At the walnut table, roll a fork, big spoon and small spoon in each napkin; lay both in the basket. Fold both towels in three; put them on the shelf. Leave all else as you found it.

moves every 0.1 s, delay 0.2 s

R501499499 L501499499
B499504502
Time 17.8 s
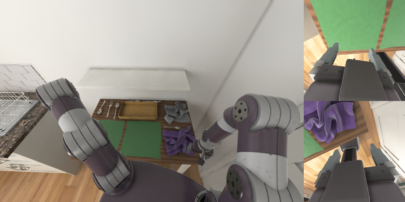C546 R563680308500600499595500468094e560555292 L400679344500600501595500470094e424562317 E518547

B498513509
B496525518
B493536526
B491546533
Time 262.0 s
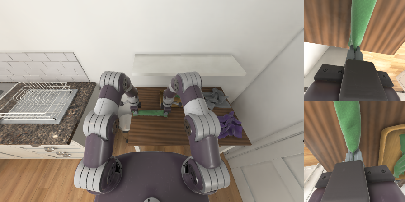C552 R524694370500600500501500600007e531578333 L465693373500600500499500400006e459578334 E500552

hold
hold
hold
hold
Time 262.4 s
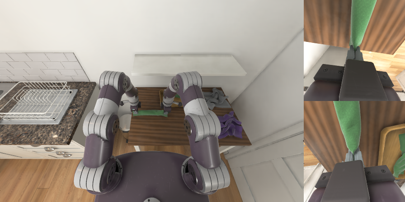C552 R524694370500600500501500600007e531577332 L465692373500600500499500400006e459577334 E500552

hold
B500499500
B500498500
B500498500
R501499499 B500498500
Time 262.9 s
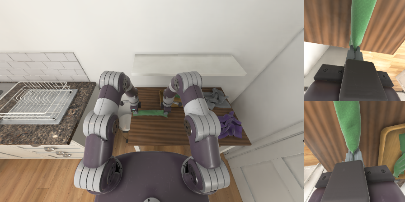C552 R524694370500600500501500600007e531577332 L465692373500600500499500400006e459577334 E500552

B500497500
B500496500
B500496500
B501497500
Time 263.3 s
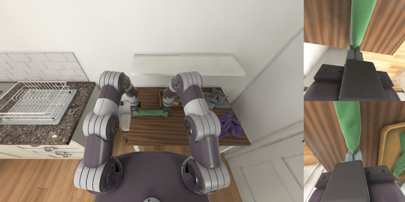C552 R524694370500600500501500600007e531577332 L465692373500600500499500400006e459577334 E500552

B501496500
B500496500
B500495500
B500495500
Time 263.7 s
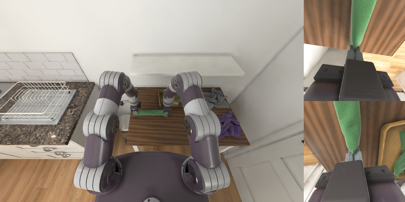C552 R524694370500600500501500600007e531577332 L465692373500600500499500400006e459577334 E500552

B500495500
B500495500
B500495500
B500495500
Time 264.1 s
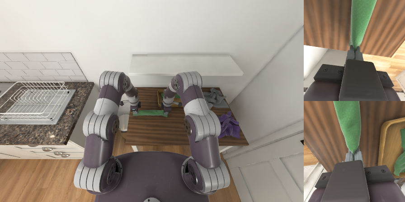C552 R524694370500600500501500600007e530577332 L465692373500600500499500400006e459577334 E500552

B501495500
B501494500
B500494500
B500495500
